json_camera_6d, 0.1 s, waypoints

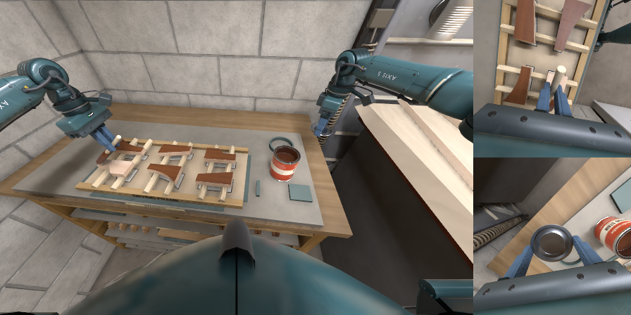R 311 -113 576, 0 69 72, -60 58 -55, 79. L -389 -38 494, 18 69 70, -11 72 -69, 10. Base. Head 0 46. Camera 483, 0 -69 -72
{"right": {"position": [0.311, -0.113, 0.576], "rotation": [0.799, 0.435, -0.414, -0.601, 0.576, -0.554], "gripper": 0.079}, "left": {"position": [-0.389, -0.038, 0.494], "rotation": [0.978, -0.042, -0.206, -0.114, 0.718, -0.687], "gripper": 0.010}, "base": [0.000, 0.000, 0.000], "head": [0.000, 0.803]}

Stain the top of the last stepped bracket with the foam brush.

{"right": {"position": [0.311, -0.113, 0.577], "rotation": [0.799, 0.435, -0.415, -0.601, 0.577, -0.553], "gripper": 0.069}, "left": {"position": [-0.393, -0.031, 0.494], "rotation": [0.978, -0.040, -0.204, -0.114, 0.715, -0.689], "gripper": 0.000}, "base": [0.000, 0.000, 0.000], "head": [0.001, 0.801]}
